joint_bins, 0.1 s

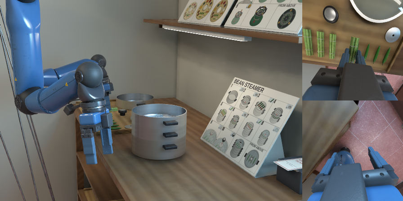R joints 60 -4 123 0 -108 -24, 251 -515 151, 9 -15 -98, -60 -80 7, 94. L joints 14 -2 106 2 -94 -14, 451 300 76, 18 0 -98, 0 -100 0, 24. Torso joints 772. Base. Camera 39 -1585 559, 31 92 -23, 95 -32 1

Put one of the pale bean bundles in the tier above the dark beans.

128 128 128 128 128 128 255 116 129 132 126 123 140 58 128 128 128 128
